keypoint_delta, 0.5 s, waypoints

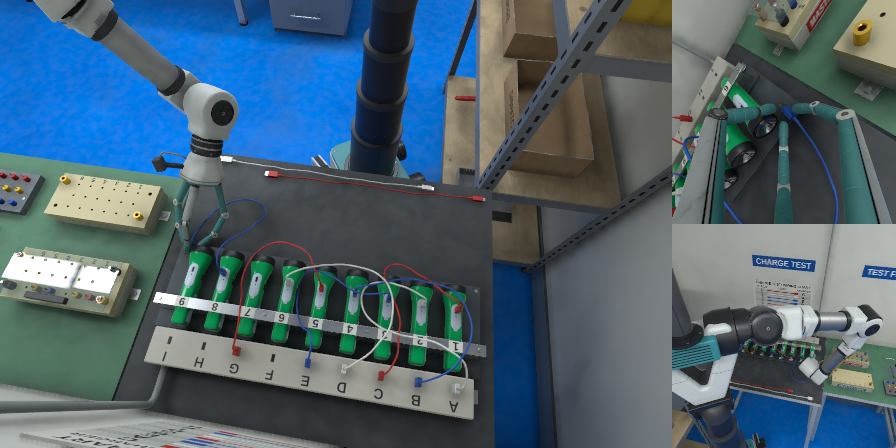R -310 769 310, -26 70 -67, 2 70 72, 26, tips 0 -21 199, 18 11 199, -15 8 199. Base. Camera 1594, 0 91 42, 100 0 0

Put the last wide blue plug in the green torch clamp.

R490510528521481486523466456t500506499i494496499m503499499 B500500500
